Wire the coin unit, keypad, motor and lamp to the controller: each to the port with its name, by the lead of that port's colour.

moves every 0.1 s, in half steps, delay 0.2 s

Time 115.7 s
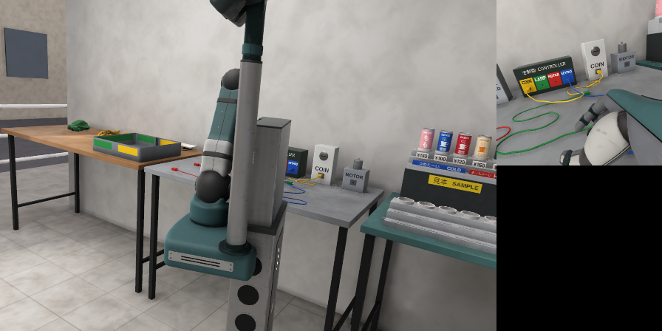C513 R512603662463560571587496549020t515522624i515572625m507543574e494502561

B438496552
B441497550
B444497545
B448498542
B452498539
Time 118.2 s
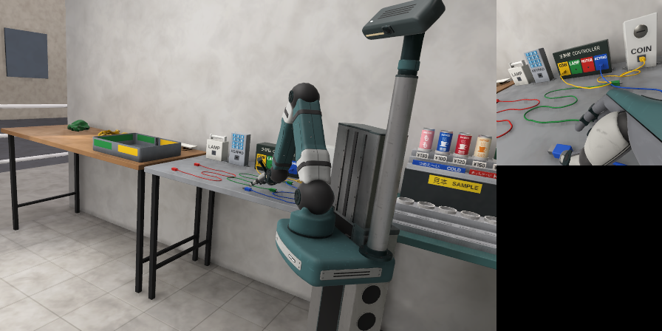C513 R517613662432556547556499583020t515522624i515572625m507543574e548510570

R491518508
R495514503500500500500
hold
R498502499500500500500
Rt499500500
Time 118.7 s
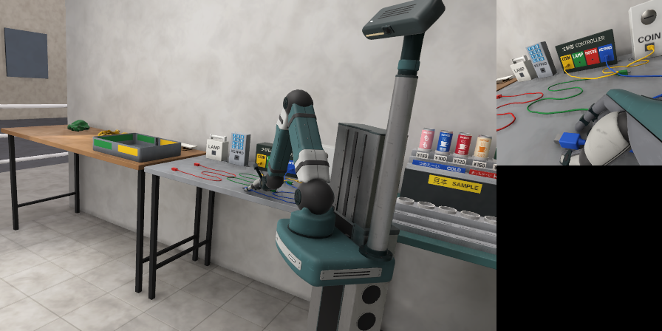C513 R513619665430554546555500583020t515522624i515572625m507543574e545515577

hold
Rt499505500i500495500
hold
Rt499505500
Rt499505500i500495500
Rt499505500i500495500
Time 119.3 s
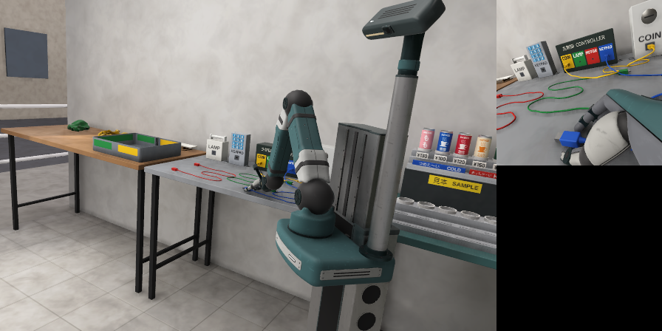C513 R512619665430554546555500583015t516525625i515568625m507543574e545515577

Rt499505500i500495500
Rt499505500i500495500
Rt499505500i500495500
Rt499506500i501494500
Rt500507498i501494498m500500499
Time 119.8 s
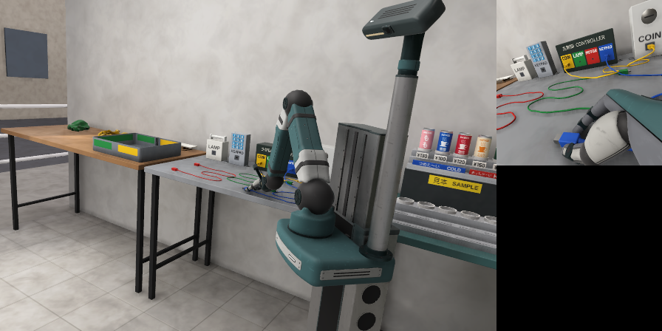C513 R512619665430554546555500583007t516531625i515562626m507543575e545515577

R499502502t501517494i503484494m500500497
Rt502527488i505475488
Rt501522492i503480492m500500497
R500496500t501517494i503484494m500500497
R500488500t500512496i502488496m500500497
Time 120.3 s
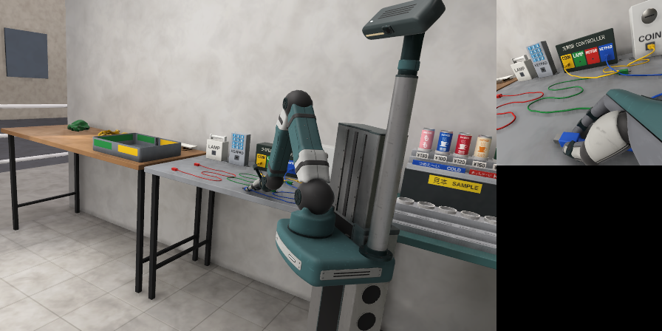C513 R512620665430554546555500583003t516533625i515560625m507543572e545515577

R500474500m500500497
R500462500i502488496m500500497
R498446508m500500497
R492438519
R479448546500498500500m500500497
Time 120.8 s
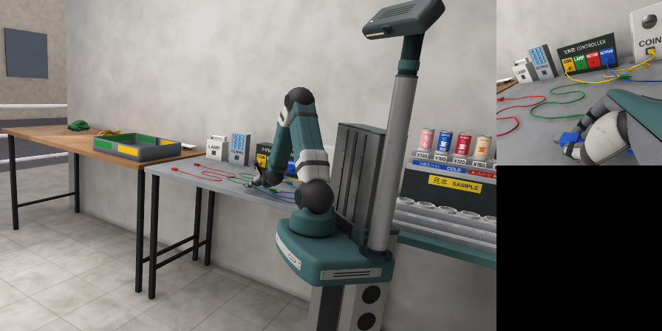C513 R512614665430554546555500583004t516533624i516560625m507544568e546512574

R467466573
R461480593499498502500
R460484594t501516495i502486495m500501498
R462486595t502519493i503483493
R463488591500498500500t502522492i504480492
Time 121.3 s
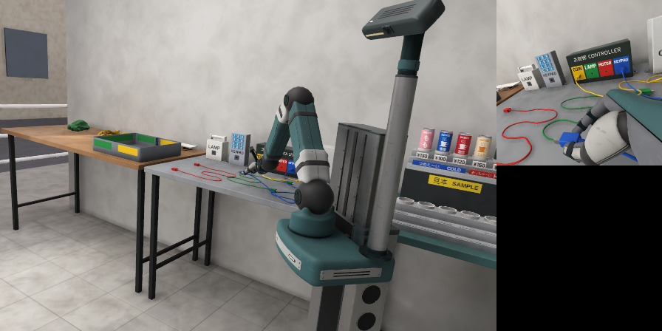C513 R505604681429554545554501584004t516533624i516560625m507544564e545512573

R469490580t502524490i504478490
R475490561t502526489i504475489
R487494536t503527489i504474488
Rt502524491i504477490
Rt502517494i503484494m500501499
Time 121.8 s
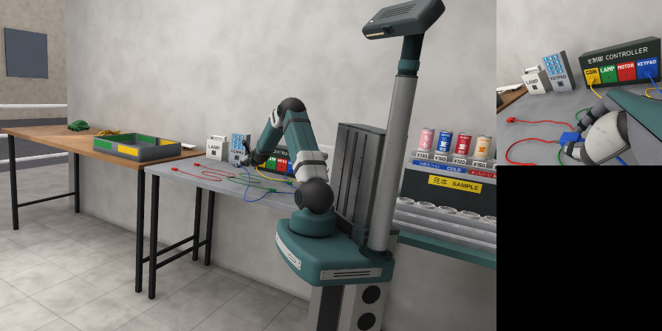C513 R497601701428554544553501585003t516534624i516560625m507545563e541522584

Rt501512496i500488496
Rt504511496
hold
hold
hold
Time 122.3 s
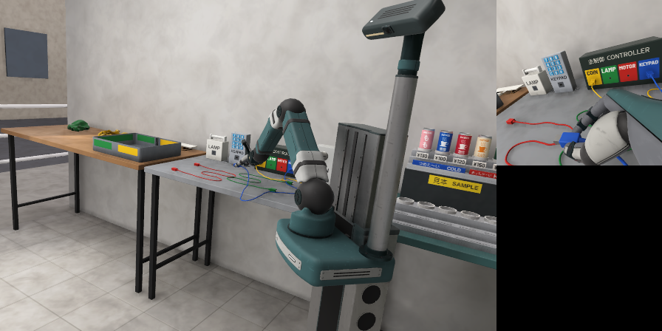C513 R497601701428554544553501585005t516533624i516561625m507545562e541523585

hold
B501500499
B504500497
B508500495
B513500493
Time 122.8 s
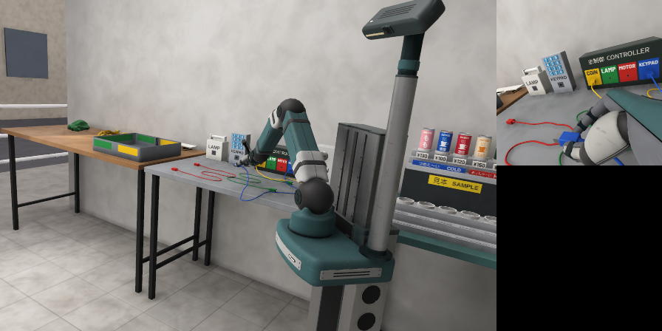C513 R497601701428554544553501585005t517533624i515560625m507545562e541523585

B516500491
B519500488
B522500486
Rt500512497m500500501 B526500484
B530500482
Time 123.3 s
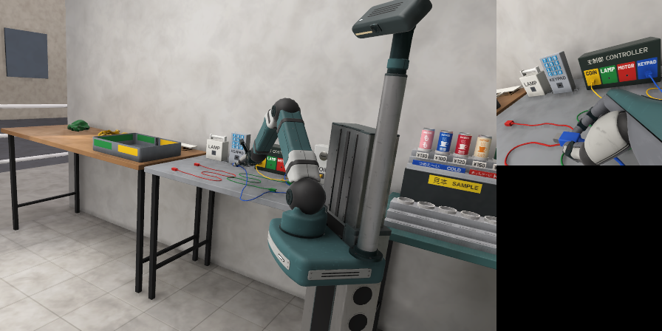C513 R495601702430554546556501583005t517533624i515560625m507545562e536523584

B533499480
B537499477
R502500500 B540499476
B543499475
B545499472
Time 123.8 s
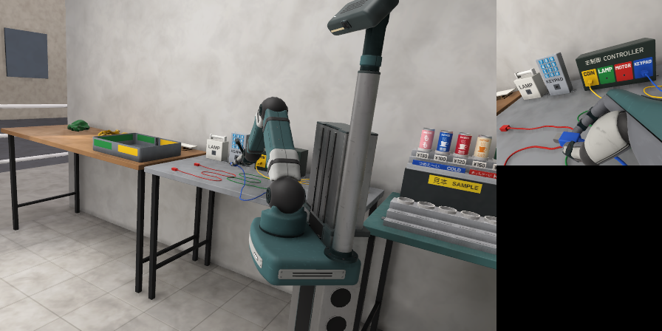C513 R492601704433554551562501579005t517533624i516560625m507545563e525523583

B548499470
B551498468
B554498466
B557498465
B560498465
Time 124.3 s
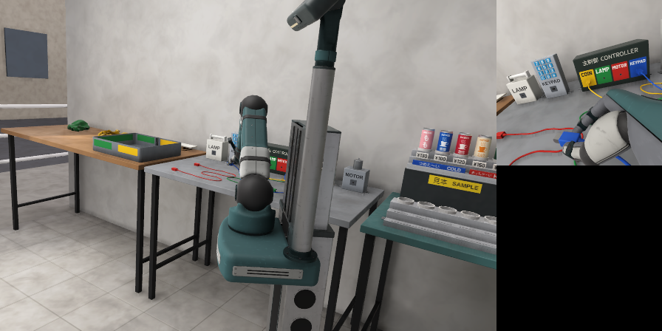C513 R488601706439554558570501572005t517533624i515560625m507545563e507523582

B562498462
B564498460
B566497459
B568497458
B570497458
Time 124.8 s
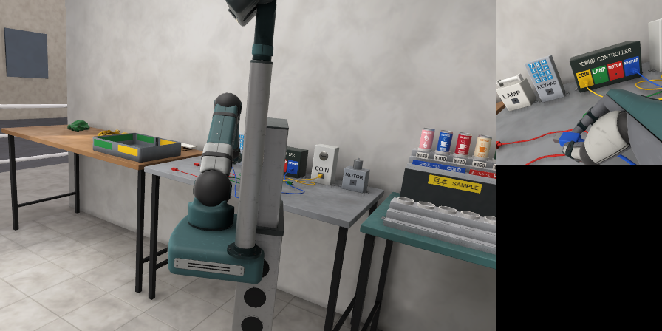C513 R481601710448554566579501562005t517533624i515560625m507545563e485523585

B571497457
B573497454
B575497454
B577496453
R500500502 B577496452
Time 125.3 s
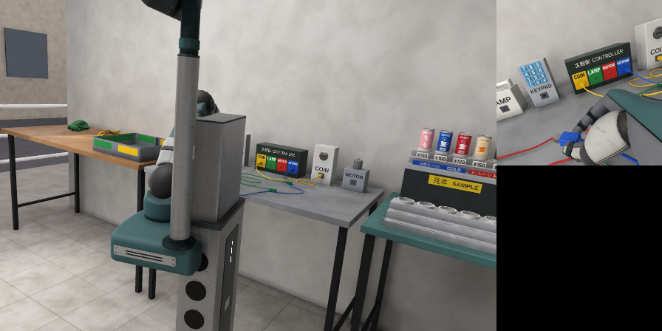C513 R475601716459554574588501548005t517533624i515560625m507545563e459523591

B578496453
B579496453
B580496452
B581496451
R500500500t499512496 B581496452
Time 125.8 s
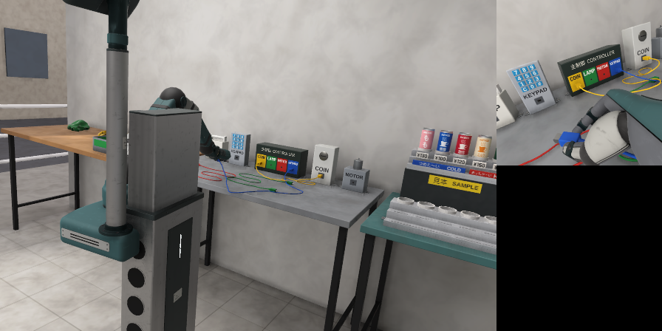C513 R470601723473554580595501532005t517533624i515560625m507545563e432523603

B581496450
B580496451
B580496451
B580496451
B580496452
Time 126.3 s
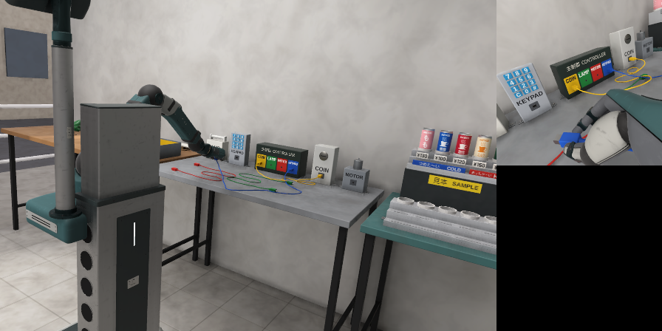C513 R466601731488554583599501514005t515533624i515561625m507545563e407523620

B580496452
B579496453
B578496454
Rt502512497 B576497456
B575497456
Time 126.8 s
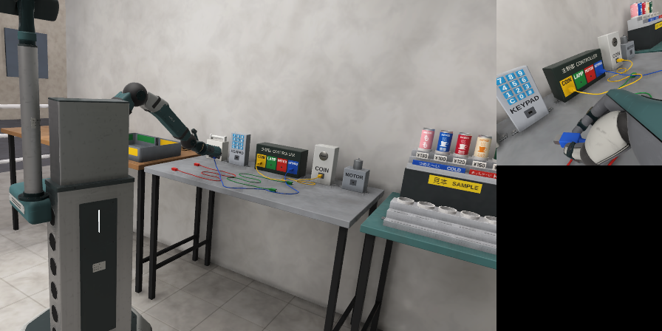C513 R463601740503554584600501496005t515533624i515561625m507545563e386523641

B574497456
B573497456
B571497458
B568497459
B566497461
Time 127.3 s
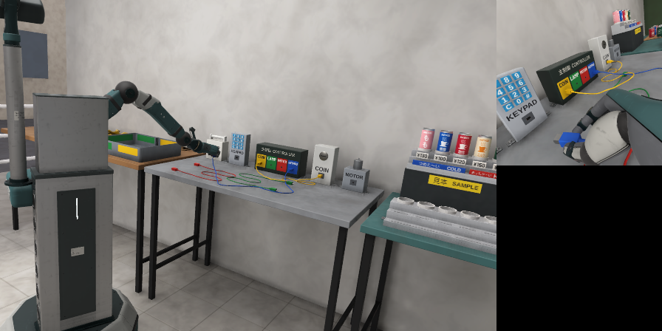C513 R462601749517554582598501480005t516533624i515561625m507545563e369523665

B565498463
B563498464
B561498464
Rt502514495i502486495 B558498465
Rt502513496i502488496 B555498468
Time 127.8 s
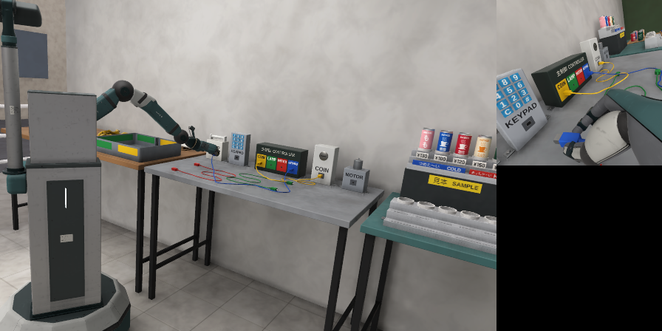C513 R462601757528554579594501466005t516533624i515561625m507545563e358523687

B552499469
Rt501512496 B550499471
B547499472
B544499473
R500500500 B541499476
